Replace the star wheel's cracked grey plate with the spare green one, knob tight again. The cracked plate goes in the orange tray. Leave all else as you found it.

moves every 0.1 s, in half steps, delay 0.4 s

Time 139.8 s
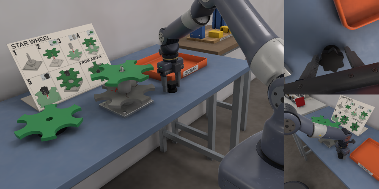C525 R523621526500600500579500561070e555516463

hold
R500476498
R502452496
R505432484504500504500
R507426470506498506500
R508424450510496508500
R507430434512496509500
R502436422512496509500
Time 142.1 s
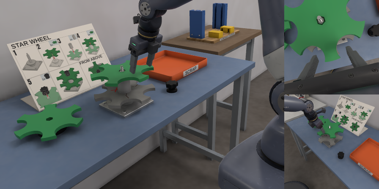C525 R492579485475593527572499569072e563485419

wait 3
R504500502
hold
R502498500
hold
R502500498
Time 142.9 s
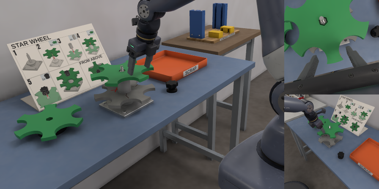C525 R491580485474593527572500569072e562486420

R500514500500498500500
R498526500
R500536500
R502538500
R502532500
R502524498
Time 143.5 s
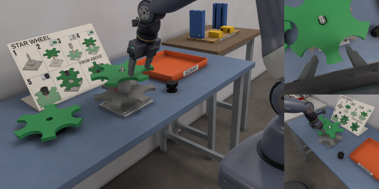C525 R491583485474593526571500570072e561486420

R502512498
R502502500
hold
R502498500502500500460
R502498500502500500460
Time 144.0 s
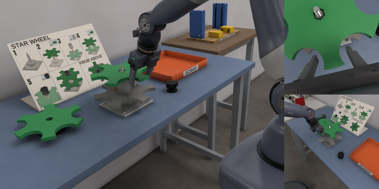C525 R491591485474593526571500570072e558488423

R502498500500500500460
R502500500500500500460
R502500500500500500460
R502498498500500500490
R502498498500500500490
R502500500500500500490
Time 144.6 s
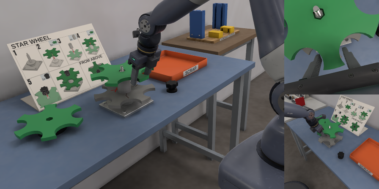C525 R491591485474593527571500570050e558488423

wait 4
R500486500
R500472500
R500450500
R502436496
R501430484
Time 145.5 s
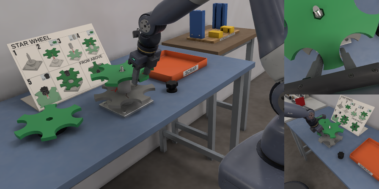C525 R491591485474593527571500570044e558488423

R498436466502502502500
R493458436502504502500
R491484409502504502500
R489506395502504502500
R489518397500506502500
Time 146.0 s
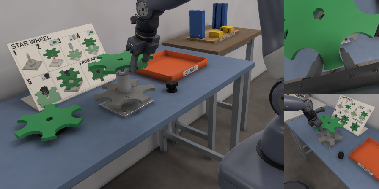C525 R490577482475593526572500570043e562485419

R491530401500506502500
R491538405500506502500
R493546408500506502500
R492554412502506502500
R494562420502506502500
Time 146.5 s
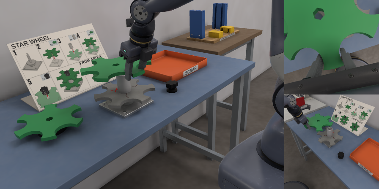C525 R487577457476593528575499566043e567482408

R494570428500504502500
R495582444500504502500
R498590460500504502500
R501594480
R502590494
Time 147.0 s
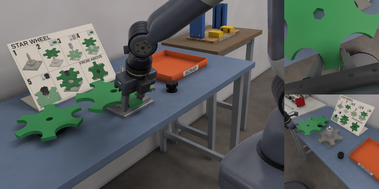C525 R484592434478593530579499561043e562483403

R502572500
R502552500
R502534502
R504524502
R502512500
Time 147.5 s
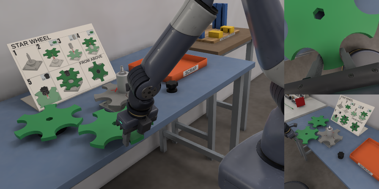C525 R484617426478593529580500559043e544491403

hold
hold
hold
hold
hold
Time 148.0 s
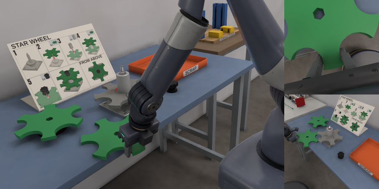C525 R484625426478593530580500559043e535496403

R502496502
R500496504
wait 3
R502498500502500500528
hold
hold
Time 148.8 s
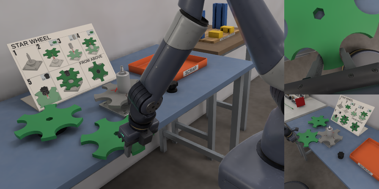C525 R483625426478593530581500559043e535496404

hold
hold
hold
hold
hold
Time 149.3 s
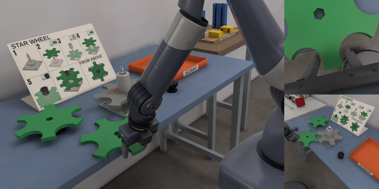C525 R483625426478593530581499559066e535496403

R502474500
R502446504
R499426518496498498500
R496422538492496494500
R493422558490494494500
R492428574490494492500
R490434584490494492500
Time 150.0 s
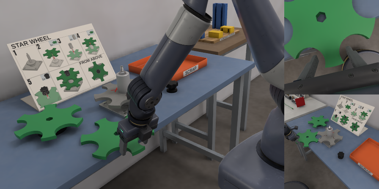C525 R483620427478593531581499559071e540493403

R490438588490494492500
R490442590492492492500
R489446592492492492500
R489448594491494490500
R489450596491494490500
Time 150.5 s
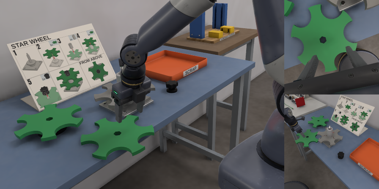C525 R481600443483596521578500563071e551488409

R489454596492494492500
R489458596492494492500
R489462600490494492500
R487468601490494492500
R489484594492496494500
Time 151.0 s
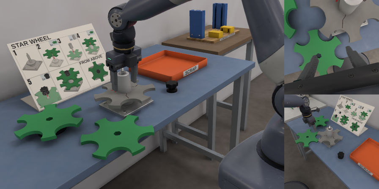C525 R478585468490599511573499568071e549491421

R492502580494496494500
R495532552496496496500
R499562522498498498500
R500578504
R502580500
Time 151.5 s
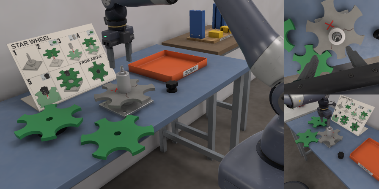C525 R475576494498600502569500572071e540505438

R502566500
R502544500
R502522498
hold
hold
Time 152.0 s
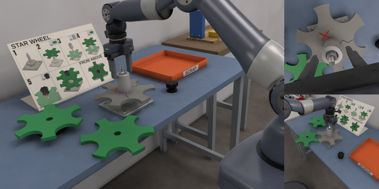C525 R474592502500600500568500573071e534514446

R502498500500500500460
R502498500500500500460
R502498500500500500460
R504498498500500500460
R504498498500500500460
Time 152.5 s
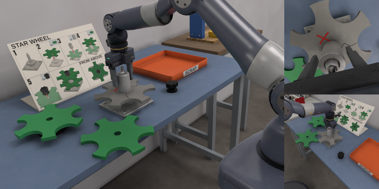C525 R474599501500600500568500573071e534516446

R502498498500500500490
R502498500500500500490
R502498500500500500490
hold
hold
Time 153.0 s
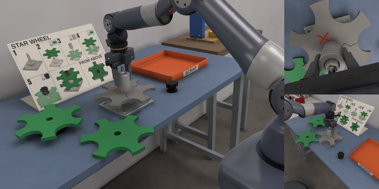C525 R474599502500600500568500573052e534516446

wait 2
R502478498
R502456498
R502434500
R502422500
R502418500
R502418500
R502422500
R508430498
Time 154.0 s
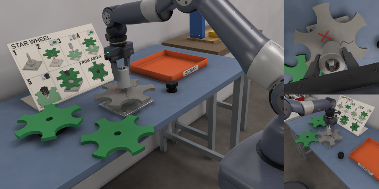C525 R474591502500600500568500573052e535514445

R528452497500504500500
R552480495500506500500
R575510492500508500500
R589534490500510500500
R593550491500512500500
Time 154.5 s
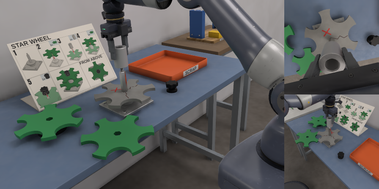C525 R474571502500600500568500573052e536511444

R591556491500510500500
R587560490500510500500
R582564492500512500500
R577568492500512500500
R573572492500510498500
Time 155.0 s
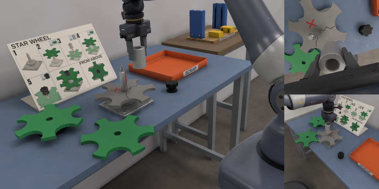C525 R493575500500600500574500567052e549499439

R567576491500510498500
R556578493500510500500
R538568496500508500500
R520554497500506500500
R508538498
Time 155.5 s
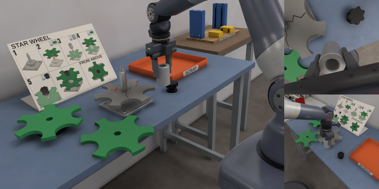C525 R515595498500600500580500560052e558494438

R504526498
R502512498
hold
hold
hold
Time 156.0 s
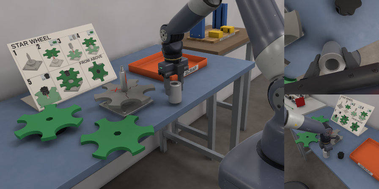C525 R523612497500600500584500554052e558498443

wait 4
R502498498500500500520
hold
hold
R500500498
hold
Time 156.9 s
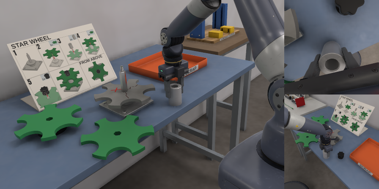C525 R523614497500600500584500554052e557498444

hold
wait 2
R502476498
R502452498
R498438498504498502500
R488436495506496506500
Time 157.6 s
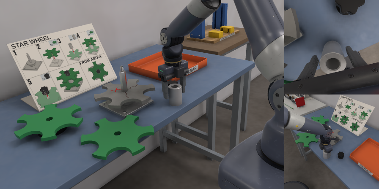C525 R523614496500600500584500554072e557498444

R459446484511492511500
R429464472519488515500
R412482466523484517500
R408496463523484519500
R414506466521486519500
